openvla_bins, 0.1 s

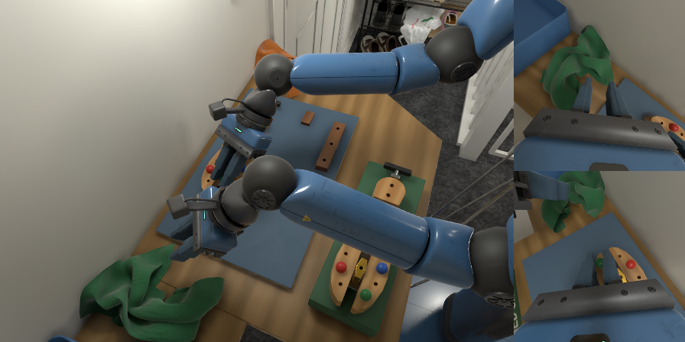R -69 13 716, -45 83 31, -71 -55 44, 17. L -130 126 611, -66 49 56, -12 -81 58, 28. Base. Camera 672, -6 -57 -82

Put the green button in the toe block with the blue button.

128 128 128 128 128 128 19 128 128 128 128 128 128 76 128 128 128
